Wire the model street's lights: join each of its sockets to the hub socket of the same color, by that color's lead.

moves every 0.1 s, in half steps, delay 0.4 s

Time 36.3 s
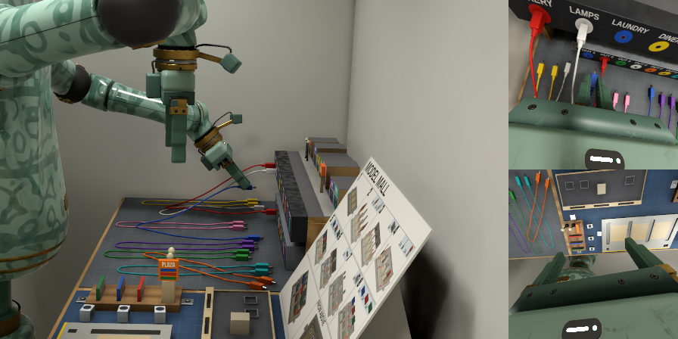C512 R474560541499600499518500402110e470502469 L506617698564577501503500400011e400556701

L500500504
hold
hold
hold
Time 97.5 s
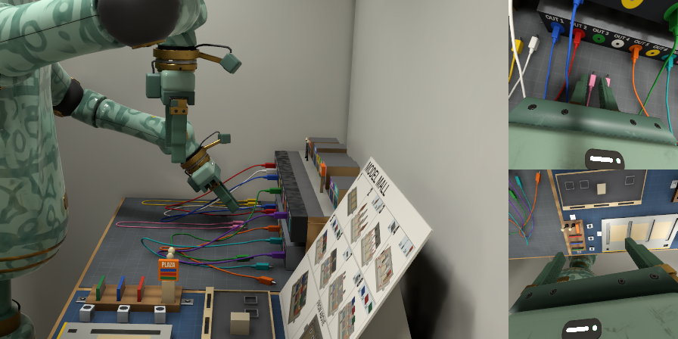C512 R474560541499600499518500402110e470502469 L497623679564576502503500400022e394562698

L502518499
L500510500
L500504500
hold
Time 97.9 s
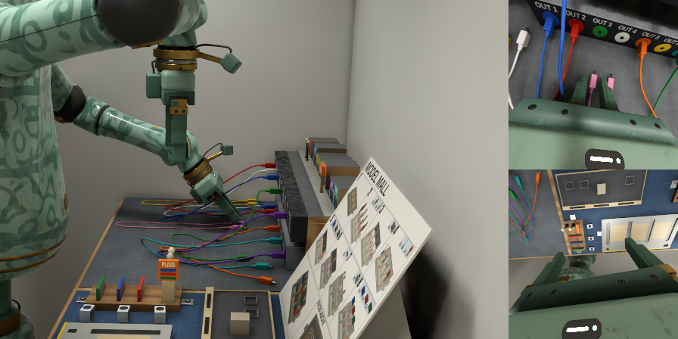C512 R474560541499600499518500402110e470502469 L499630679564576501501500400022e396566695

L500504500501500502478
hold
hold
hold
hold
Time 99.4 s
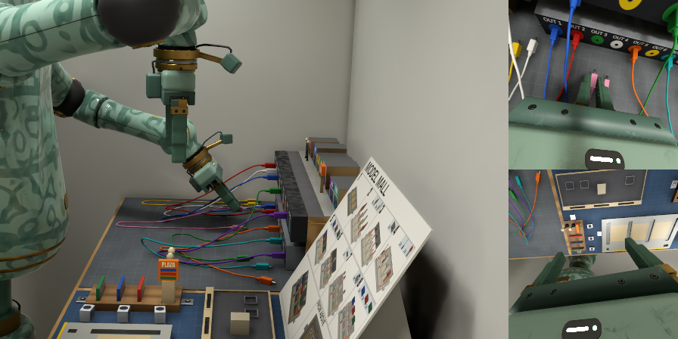C512 R474560541499600499518500402110e470502469 L498620679564577501502500400011e395561699

L530480408
L532490405
L530492408
L525492420e555528459
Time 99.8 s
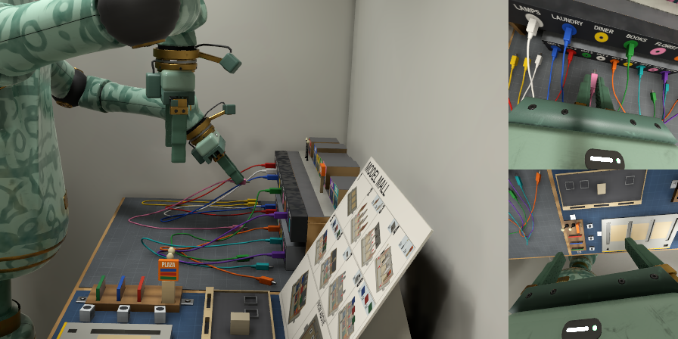C512 R474560541499600499518499402110e470502469 L500603672564577501501500400011e398557700

L521494432e546520464
L514496452
L509496472
L504498486
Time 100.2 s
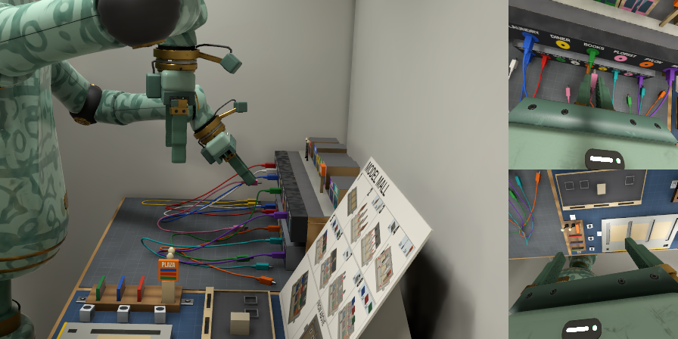C512 R474560541499600499518499402110e470502469 L507600654564577502502500400011e410566691

hold
hold
hold
hold
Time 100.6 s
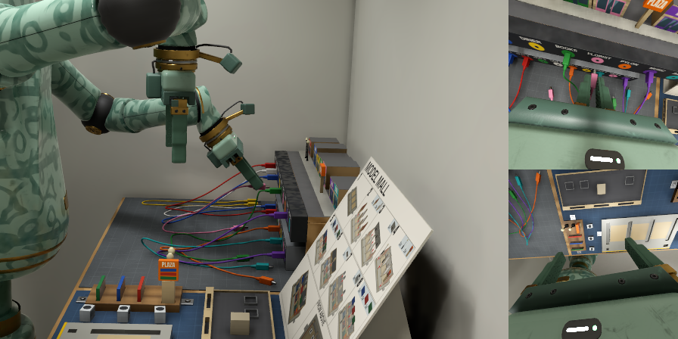C512 R474560541500600499518500402110e470502469 L510599643564577502502500400011e418569685

L507512500500498500500
L514524501
L519530501
L522526501499500498500
L522516501
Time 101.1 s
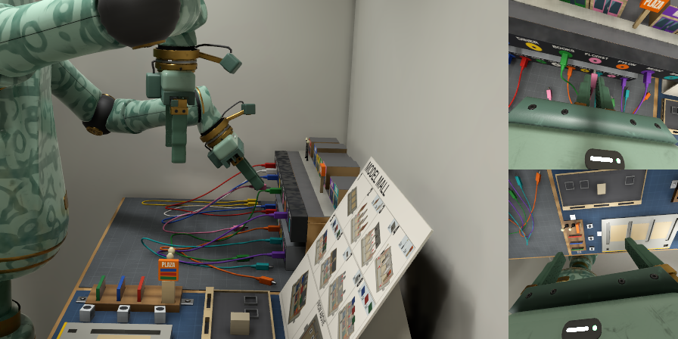C512 R474560541499600499518500402110e470502469 L511599642564577502503500400011e418570685

L523506500
L525500499
L525498499
L526498501
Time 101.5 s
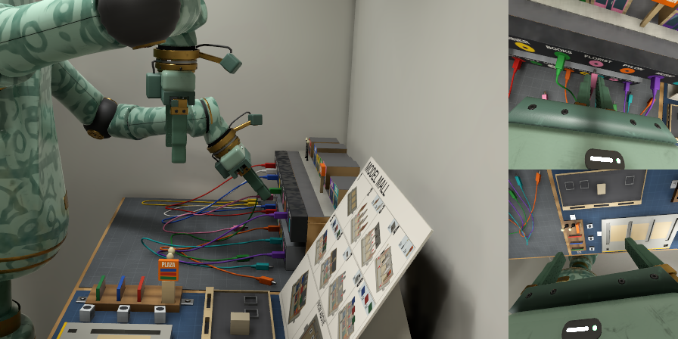C512 R474560541499600499518500402110e470502469 L515605643564577502503500400011e419571683

L529500502
L520500502
L520500502
hold
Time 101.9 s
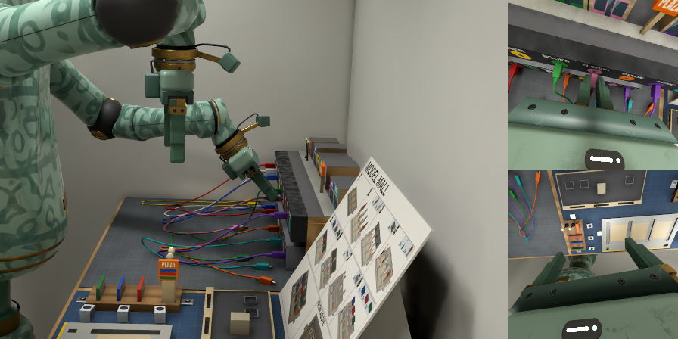C512 R473560541500600499518500402110e470502469 L519605643564577502503500400011e422571680

hold
L508500502
L498500501501500497511
L497500499
hold
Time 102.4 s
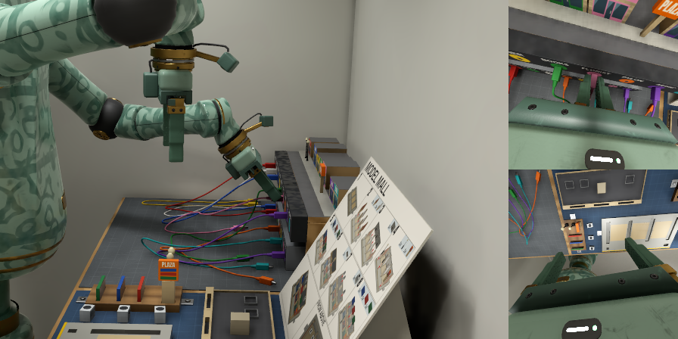C512 R473560541500600499518500402110e470502469 L519605643563577502503500400011e424571679

hold
hold
hold
hold
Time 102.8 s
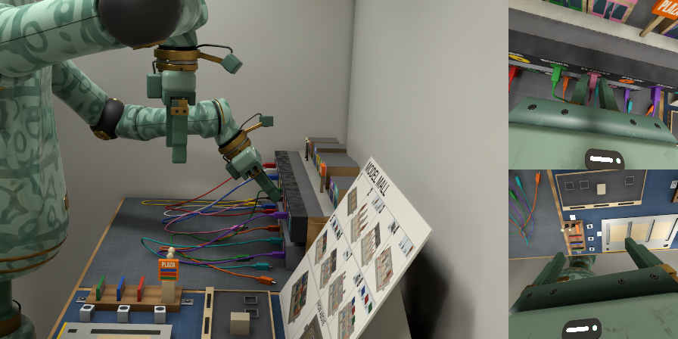C512 R474560541499600499518500402110e470502469 L520605642564577502502500400022e423571680

hold
hold
L484486500
L469476502500498500500
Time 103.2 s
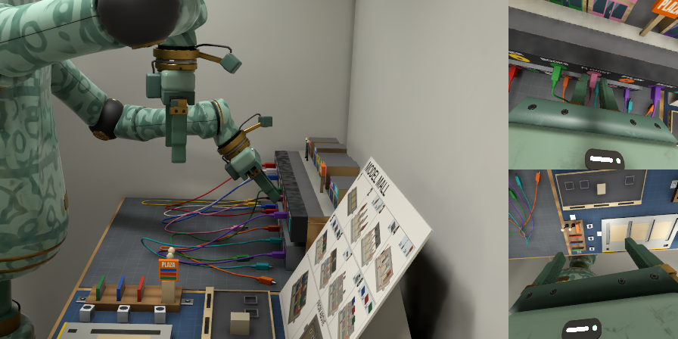C512 R474560541499600499518500402110e470502469 L519605642564577502503500400022e423571680

L449472509500494500500
L439478522500490500500
L440492549500486500500
L446504574498482501500
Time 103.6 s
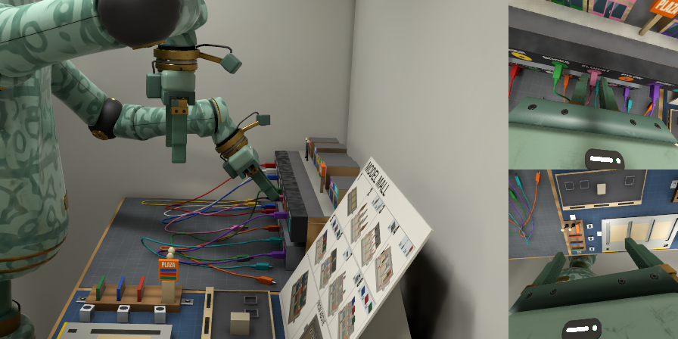C512 R474560541499600499518500402110e470502469 L517603643564577502503500400022e422571681

L449510588500478500500
L454516587500476500500e441470542
L462536578500476500500
L474556562500476500500
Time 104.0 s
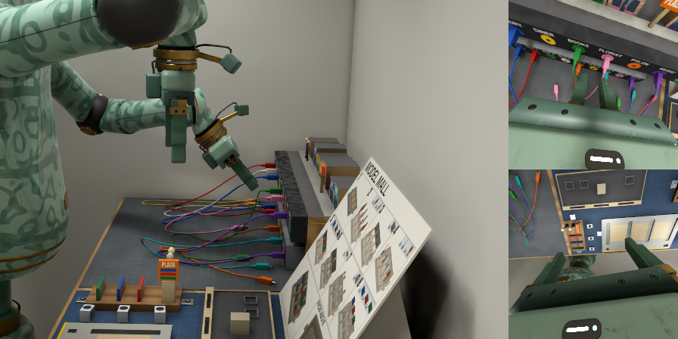C512 R474560541499600500518500402110e470502469 L506600650564576507511500401022e414570687

L489568537500480500500
L500566516500486500500
L504550502500490500500
L503530501
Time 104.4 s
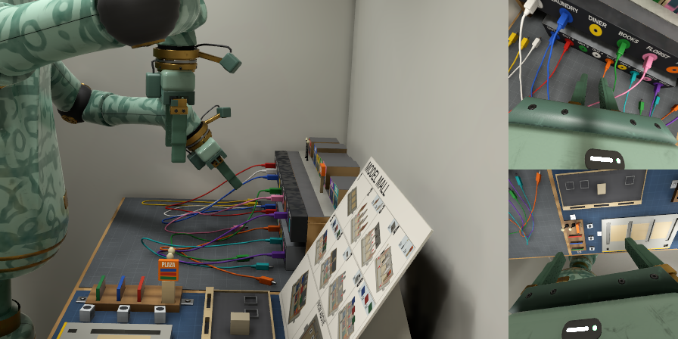C512 R474560541499600500518500402110e470502469 L497606666562577517527500404022e402565695

L502514499
hold
hold
hold
